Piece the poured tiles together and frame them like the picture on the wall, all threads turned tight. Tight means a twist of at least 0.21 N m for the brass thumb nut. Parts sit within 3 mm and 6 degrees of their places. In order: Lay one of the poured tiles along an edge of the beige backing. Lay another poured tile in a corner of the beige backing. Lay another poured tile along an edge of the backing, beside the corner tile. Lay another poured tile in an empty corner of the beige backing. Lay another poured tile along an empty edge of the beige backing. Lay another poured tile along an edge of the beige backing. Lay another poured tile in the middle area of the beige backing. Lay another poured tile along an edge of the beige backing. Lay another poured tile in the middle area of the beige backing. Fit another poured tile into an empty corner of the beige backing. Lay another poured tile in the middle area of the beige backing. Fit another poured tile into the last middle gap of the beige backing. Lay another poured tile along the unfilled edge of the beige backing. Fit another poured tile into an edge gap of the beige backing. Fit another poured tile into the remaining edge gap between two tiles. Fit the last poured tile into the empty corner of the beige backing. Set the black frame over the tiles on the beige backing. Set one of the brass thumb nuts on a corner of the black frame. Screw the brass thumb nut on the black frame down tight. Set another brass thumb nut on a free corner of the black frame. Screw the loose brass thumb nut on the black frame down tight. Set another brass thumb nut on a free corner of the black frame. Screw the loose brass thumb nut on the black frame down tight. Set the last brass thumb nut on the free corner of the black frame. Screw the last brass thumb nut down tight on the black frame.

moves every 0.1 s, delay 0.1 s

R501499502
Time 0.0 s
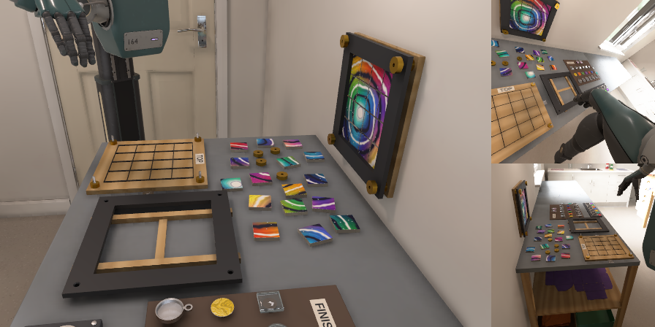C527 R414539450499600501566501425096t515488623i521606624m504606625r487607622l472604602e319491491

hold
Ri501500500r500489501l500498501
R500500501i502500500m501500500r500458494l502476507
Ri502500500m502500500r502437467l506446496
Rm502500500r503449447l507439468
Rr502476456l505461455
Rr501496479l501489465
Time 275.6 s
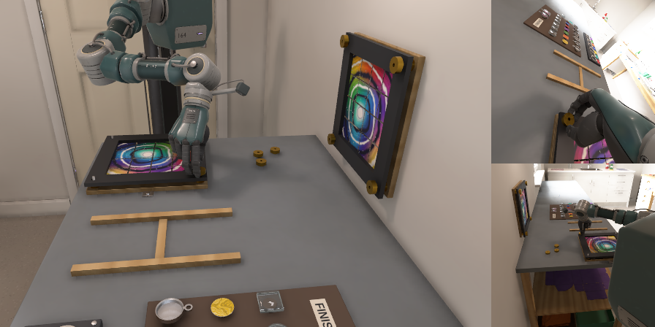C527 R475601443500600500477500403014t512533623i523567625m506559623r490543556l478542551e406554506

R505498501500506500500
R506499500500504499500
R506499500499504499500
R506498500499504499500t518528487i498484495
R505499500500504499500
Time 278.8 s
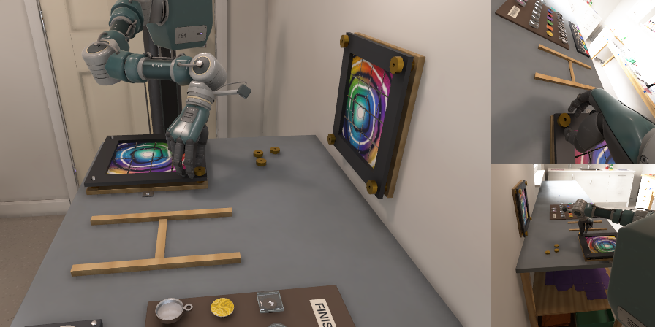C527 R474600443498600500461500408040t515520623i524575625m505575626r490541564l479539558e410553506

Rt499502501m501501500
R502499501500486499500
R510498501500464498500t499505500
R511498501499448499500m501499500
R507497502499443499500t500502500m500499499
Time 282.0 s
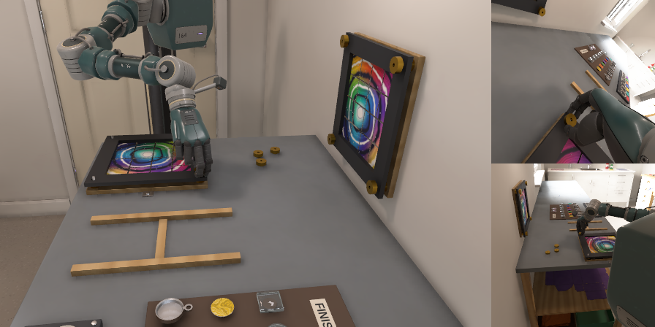C527 R476601443499600500540500408019t515532624i524566625m505565624r490541562l479540556e393551507

Rr500500497l500500498
hold
Ri498485495r500501497l500501498
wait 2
R500499501500505500500r499501498l500501498
R500499501500509500500
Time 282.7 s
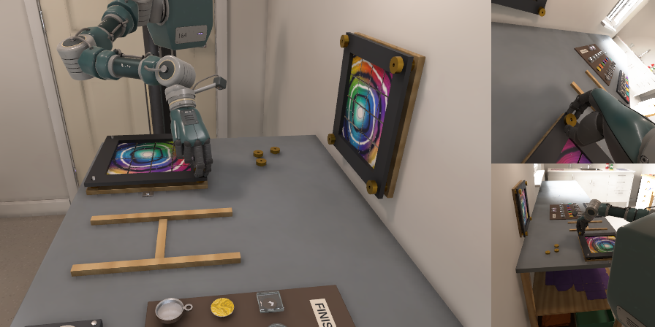C527 R476601443499600500540500408018t515532624i524566625m505565625r490541557l478541553e393551507

R500499501500512500500
R500499501500513500500
R500499501500513500500
R500499501500513500500
R500499501500513500500
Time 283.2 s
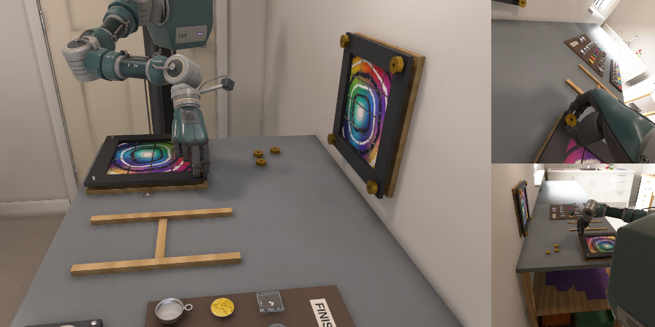C527 R476601443500600500522500402018t514532624i524566625m505565625r490542556l478542551e396552507

R500499501500513500500
R500499501500513500500
R500499501500512500500
R500499501500512500500t508529487m501486494r500501500
R501499501500513500500
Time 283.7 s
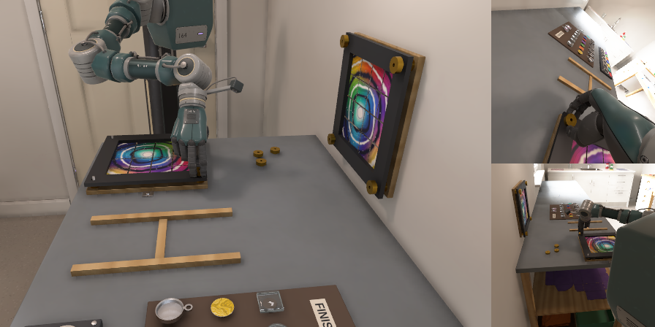C527 R476601443500600500500500400018t511533623i525566625m505565625r490542556l478542551e401553506

R501499501500513500500
R501499501500513500500t510529487i496485495e513498498
R501499501500512500500
R501499501500512500500t512529487
R501499501500508500500
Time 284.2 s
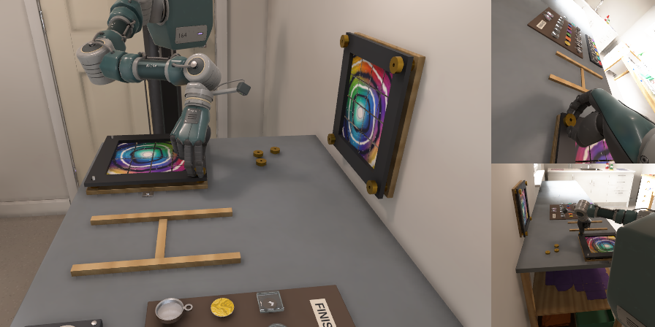C527 R476601443500600500479500402017t510533623i524566625m507564624r490543556l478542551e406553506

Rt514529487
hold
hold
Rt508516496i498492498m499493498
Rt499500500i500499500m500500501
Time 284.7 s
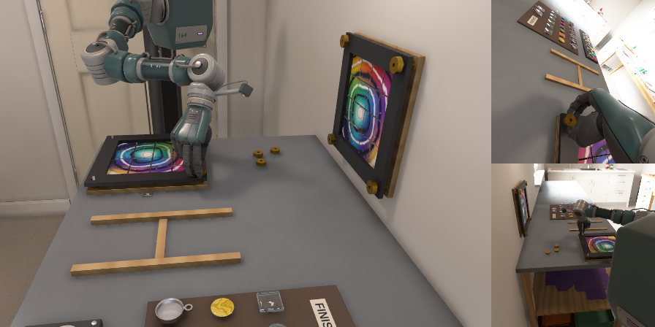C527 R476601443500600500472500404018t510532623i524566625m507564624r490543556l478542551e408553506

Rt500499500i500501500m500501500
R501499502t500499500i500502500m500502500
Rt501499500i500503500m500502500
Rt501498500i500503500m500503500
Rt504491500i500507500m500508500r500500503l500499503
Rt505491500i500505500m500506500r500499504
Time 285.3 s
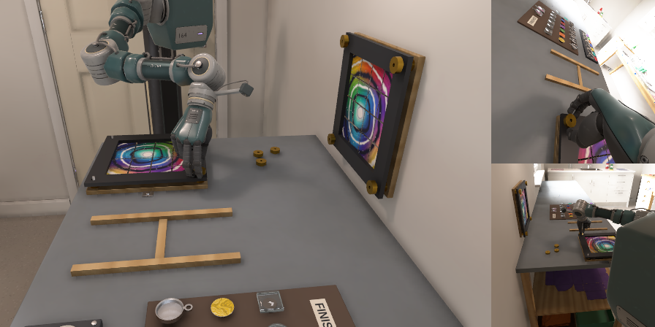C527 R476601443500600500472500404024t509529624i524569625m506567625r490543556l478542551e408553506

Rt504494500i500502500m500503500r500498507l501498506
Rt503498500
R500499501500490500500r500501503l500500503
R500499501500471501500t501500501r500500502l500500502
R499499501500456501500r500500502
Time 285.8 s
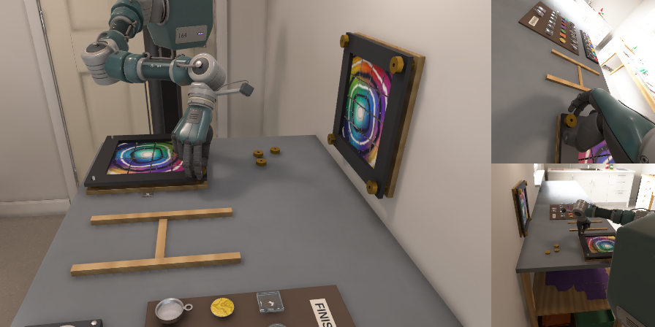C527 R477601443500600500476500403037t514521624i524573625m506573625r490541563l478540557e407553506

R499498502499450500500
R499498502499460499500l501500501
R499497501499478499500r500499501
R499498501
hold
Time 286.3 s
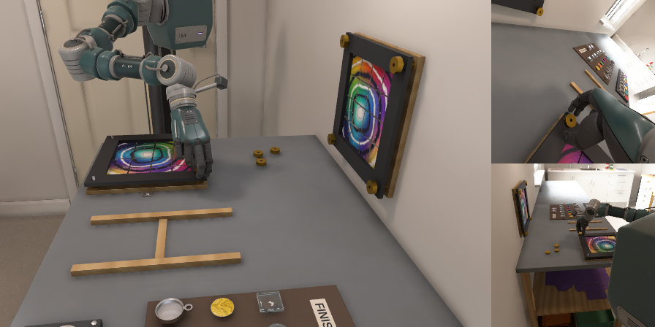C527 R476600443500600500540500408037t515521625i524573625m506573625r490541565l479539559e393551507

hold
hold
R500499502t500502500
R500500502t501507499i499498500m500497500r500500499
Rt500503500i500499500m500498500r500500501
Rt500505500i500496500m500495500r500500501
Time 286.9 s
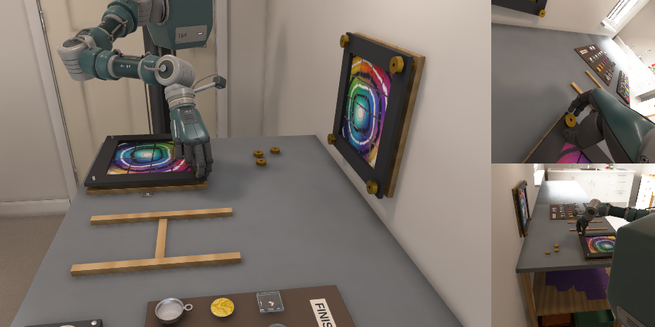C527 R476600443500600500540500408032t515525624i524572625m506571625r490540566l479539559e393551507

Rt500503500i500496500m500495500
Rt500504500i500496500
Rt500504500i500496500m500501500
R500499502t500504500i500501500m500501500
Rt500500499i500499500m500499500
Rt501512496i499493498m500492498r500500498l500500499
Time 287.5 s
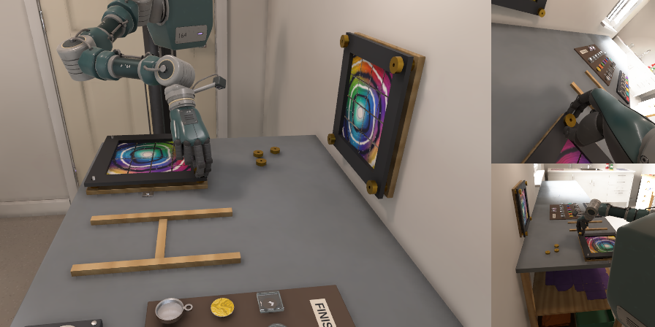C527 R476600443500600500540500408024t515530625i524569625m506569625r490540567l479540559e393551507

Rt502523491i498486496m499487495r500500497l500500497
Rt502522492
Rt502520493i498489497m500490496r500500497
Rr500500497l501501498
Rl501501498
Ri499489497r500500497l501501498
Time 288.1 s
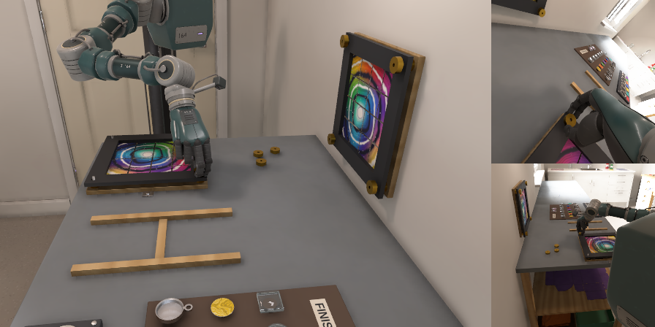C527 R476600443500600500540500408020t516532623i523567625m506566625r490540561l479540555e393551507

Rl500500498
Rt501519494r500501497l500500498
hold
R500499502500503500500r500501498l500501498
R500499502500507500500e504498498
R500499502500511500500t501519493r500501498
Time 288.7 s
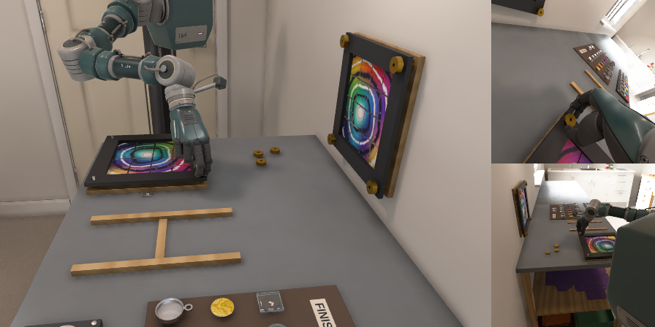C527 R476600443500600500538500407020t515532624i524567625m506566625r490541558l479541552e393551507

R500499502500512500500
R500499502500513500500
R500499501500513500500r499502499
R500499501500513500500t505522492i498488496m499488495
R500499501500512500500t507525490i497487496m499486494
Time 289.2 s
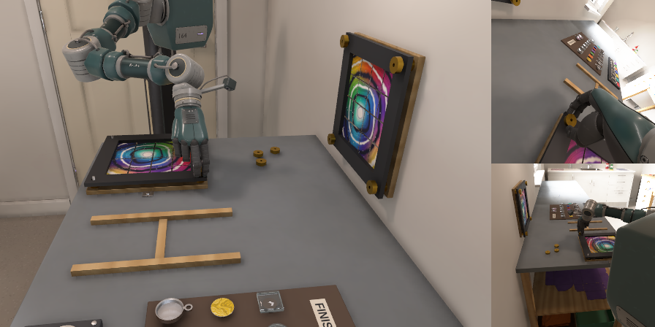C527 R476600443500600500518500402019t512532623i524566625m507567625r490543556l478542551e396552507

R500499502500512500500t508528489i497486496m499484494
R500499502500513500500m499485494
R499499502500513500500t510527489
R499499502501513500500i497486495m499484493
R499499501501512501500t512527488
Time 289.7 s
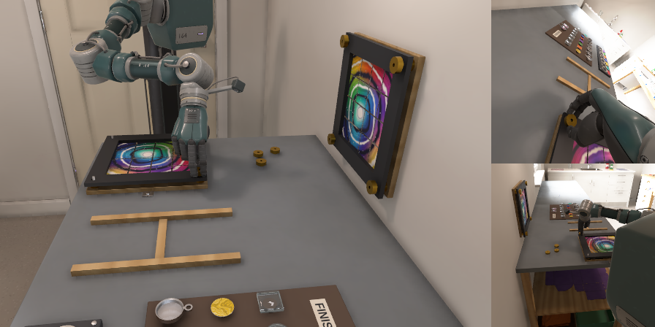C527 R477600443501600500497500400018t510533623i525565625m506567625r490543556l478542551e401553506

R499499501500509501500
R499499502500506501500
R499499502500505500500t513528488
R499499502500505500500
R499499502500505500500
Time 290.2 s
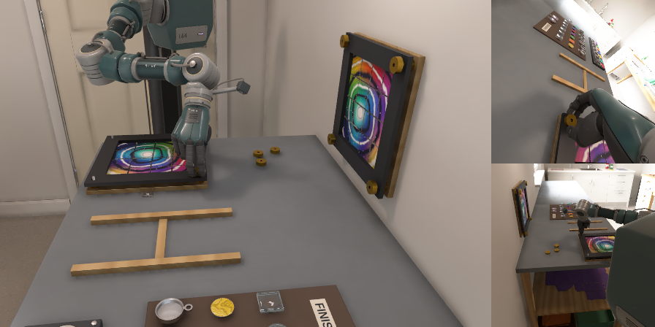C527 R477600443500600500485500401018t510533623i525565625m505567625r490543556l478542551e405553506

R500499502500499500500t514528488
hold
hold
hold
hold
Rt511522492i497488496m500488495
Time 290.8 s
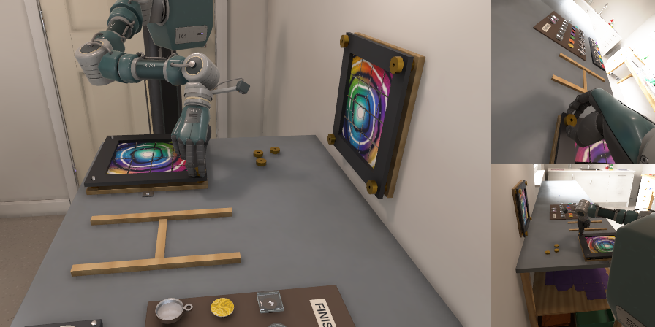C527 R477600443500600500486500401019t512532623i525565625m505567625r490543556l478542551e404554506

Rt504507498i499496499m500496499
Rt500499500i500501500m500501500
Rt500499500i500501500m500501500
Rt500498500i500502500m500501500
Rt500498500i500502500m500502500
Rt501493500i500505500m500505500r500499501l500499501
Rt502493501i499506500r500499502l500499504
Rt503494501i499504500m501502500r500498506l500499503
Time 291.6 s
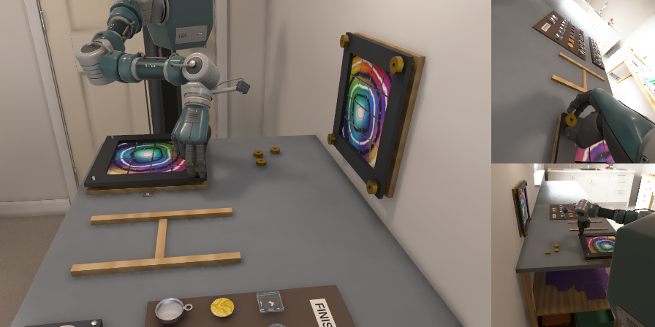C527 R477600444500600500485500401027t512528624i525569625m505571625r490543556l478541551e405554506

Ri499500501m501498500r500499504l501499506
Ri499498500r500499507l501499504
Rr500499505l501499504
R500499501r500499503
Rr500500502
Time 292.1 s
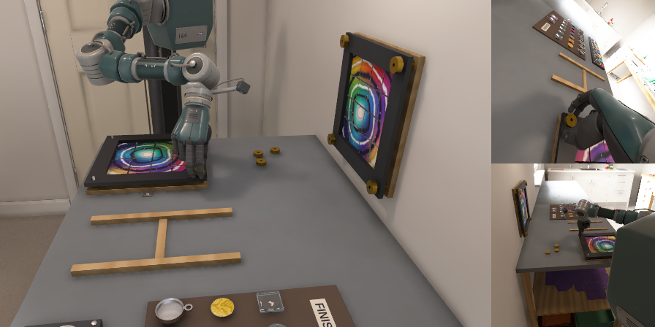C527 R477600444500600500485500401034t514522625i524572625m506571625r490540564l479539558e405554506

Rr500500501
hold
R500493502500499500500t500494500i500505500m500506500
R501484502500496500500i500506500
R507477506499492500500
R517476513499487500500
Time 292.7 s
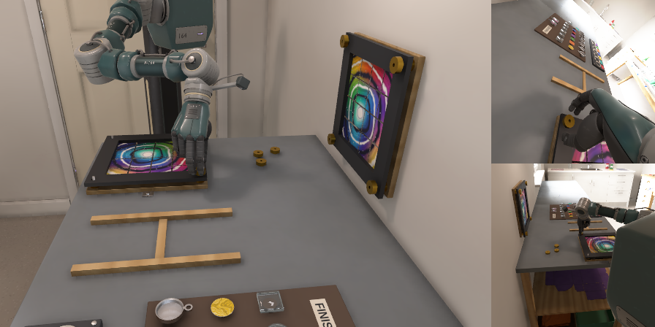C527 R477597444500600500488500401044t514517625i524576625m506576625r490540566l479539559e404553506

R527482520500483500500
R534491525500481500500
R537497527500481500500
R539500528500482500500e515500499
R539499528500482500500
